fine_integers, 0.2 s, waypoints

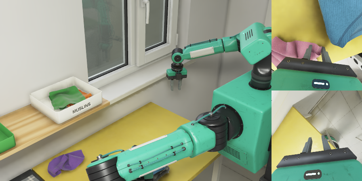R 682 -256 943, 0 0 -100, -50 -87 0, 34. L 328 355 793, 0 0 -100, -58 -82 0, 33. Base. Camera -458 1077 1907, 65 -58 -49, -67 -75 0
68198,-25631,94319,-30331,8074,-30,3419,32845,35507,79335,29939,-9485,-57,3328,0,0,0

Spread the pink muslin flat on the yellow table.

68201,-25617,94324,-30336,8075,-30,3419,32830,35511,79257,29934,-9473,-80,3177,-11,-2,-2
